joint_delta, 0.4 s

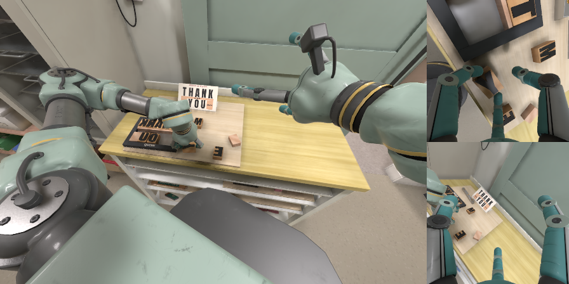R joints 115 28 -90 142 57 -70 -159, 413 81 378, 60 74 -29, 78 -63 0, 142, tips 0 -82 147, 71 41 147, -71 41 147. L joints 86 66 -100 140 -158 107 73, 395 329 57, 32 19 -93, 80 48 37, 59, tips 0 37 147, 33 -19 147, -34 -19 147. Torso joints 317. Base. Camera 92 40 546, 55 32 -77, 50 -87 0

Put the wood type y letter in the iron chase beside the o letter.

R502500501499502501499500 L555569523511591437332485t500500500i497500500m504500499 T499 B500500500
